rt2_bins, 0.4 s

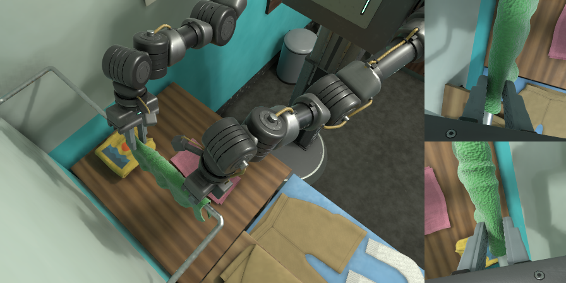R 786 -113 1251, 30 15 -94, 95 3 31, 21. L 776 94 1251, 31 -13 -94, -95 -3 -31, 21. Base. Camera 881 259 1882, -32 -33 -89, -70 71 -2

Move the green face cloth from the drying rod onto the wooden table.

0 128 128 128 128 128 128 216 128 128 128 128 128 128 218 128 128 128
